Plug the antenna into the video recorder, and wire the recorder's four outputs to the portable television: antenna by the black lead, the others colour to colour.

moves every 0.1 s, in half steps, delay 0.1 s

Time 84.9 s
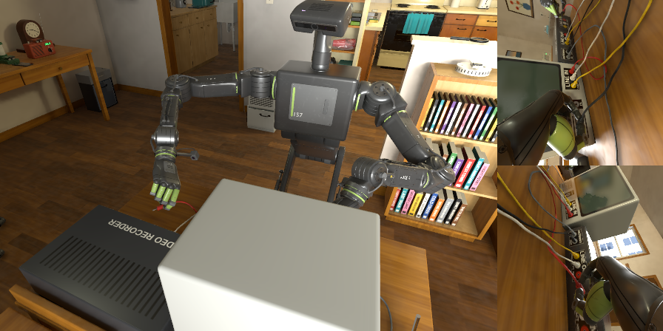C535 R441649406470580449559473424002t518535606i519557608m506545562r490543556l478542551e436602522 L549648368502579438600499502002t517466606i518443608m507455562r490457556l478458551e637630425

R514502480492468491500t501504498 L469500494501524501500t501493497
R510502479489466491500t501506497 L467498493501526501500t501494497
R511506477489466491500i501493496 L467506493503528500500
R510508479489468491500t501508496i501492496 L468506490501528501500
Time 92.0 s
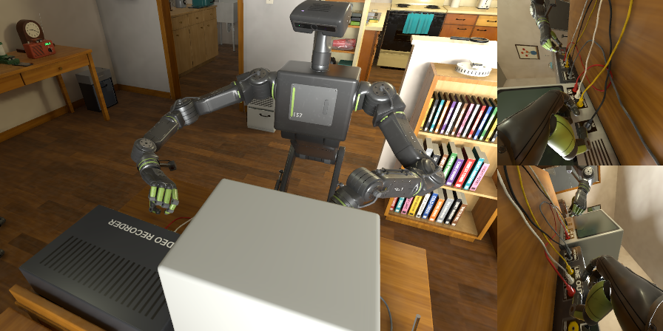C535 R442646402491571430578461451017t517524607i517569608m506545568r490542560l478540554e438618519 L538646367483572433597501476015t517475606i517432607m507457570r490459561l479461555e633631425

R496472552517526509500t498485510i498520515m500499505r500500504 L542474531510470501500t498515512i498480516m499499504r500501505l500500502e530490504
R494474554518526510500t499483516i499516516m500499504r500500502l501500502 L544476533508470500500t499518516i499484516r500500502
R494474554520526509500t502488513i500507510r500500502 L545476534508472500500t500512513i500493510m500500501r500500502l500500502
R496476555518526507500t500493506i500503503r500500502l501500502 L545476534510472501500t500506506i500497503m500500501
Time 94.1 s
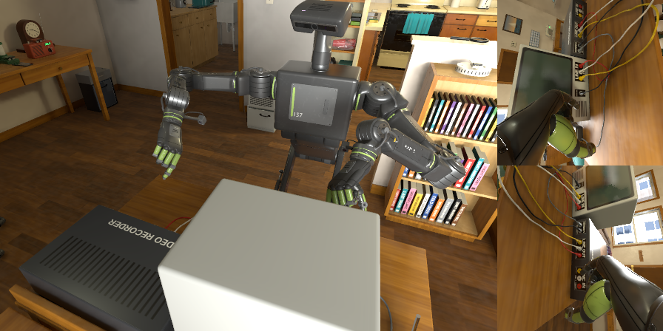C535 R437632439450583475545500410049t515503624i515591626m506544574r490540566l479539560e435599546 L564633386519583447594500534049t515497624i515410625m506456574r490460566l479460559e645626427

R525480571
R524480572
R522480568
R520482559
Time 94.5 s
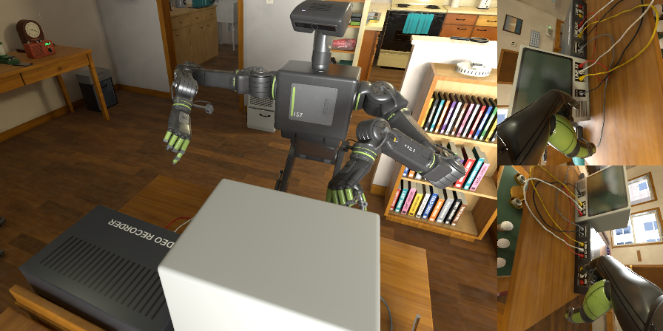C535 R442628455450583474545499410049t515503624i515591626m506544574r490540566l479539560e439598561 L564633386519583447594500534049t515497624i515410625m506456574r490460566l479460559e645626427

R518486547
R513490533
R507494518e504506516
Re500506506
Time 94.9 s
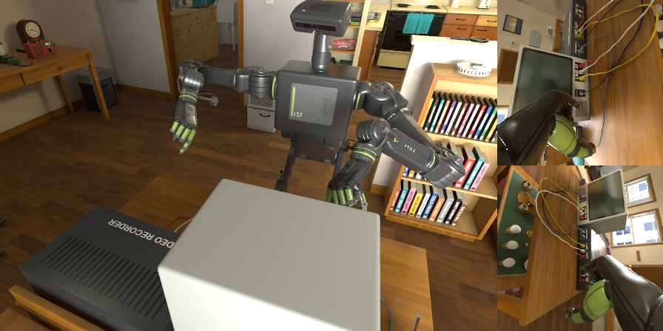C535 R444626462450583475545500410049t515503624i515591626m506544574r490540566l479539560e441598568 L564633386519583447594500534049t515497624i515410625m506456574r490460566l479460559e645627427

R501498501
hold
hold
hold
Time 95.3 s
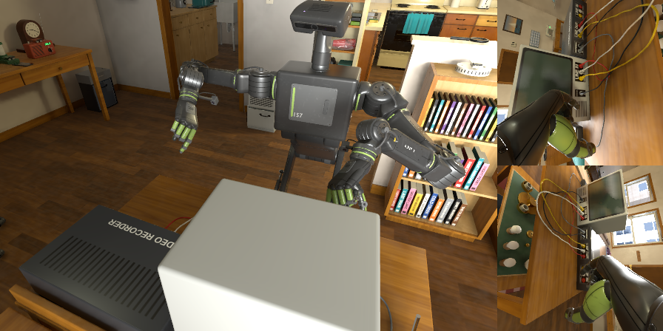C535 R444626463450583475545500410049t515503624i515591626m506544574r490540566l479539560e441598568 L564633386519583447594500533049t515497624i515410625m506456574r490460566l479460559e645627427

hold
hold
hold
hold
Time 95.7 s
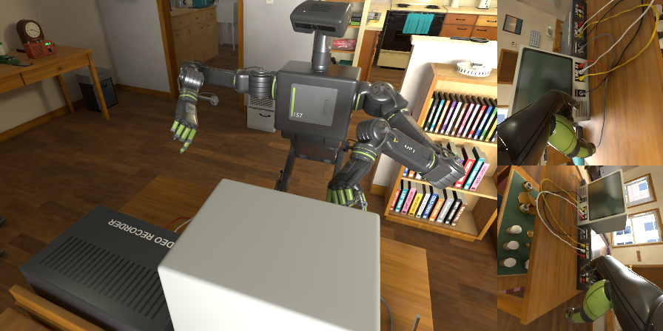C535 R444626463450583475544500410049t515503624i515591626m506544574r490540566l479539560e441598568 L564633386519583447594500533049t515497624i515410625m506456574r490460566l479460559e645627427

hold
hold
hold
hold
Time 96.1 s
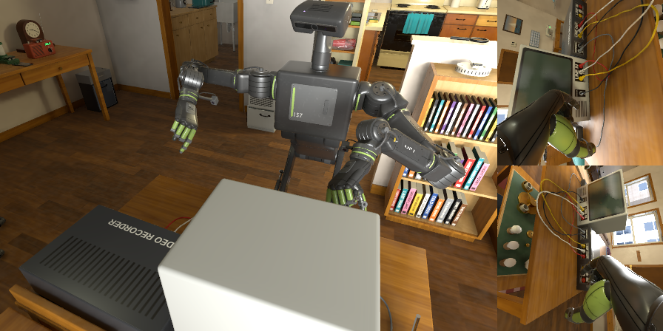C535 R444626463450583475544500410049t515503624i515591626m506544574r490540566l479539560e441598568 L564633386519583447594500533049t515497624i515410625m506456574r490460566l479460559e645627427

done
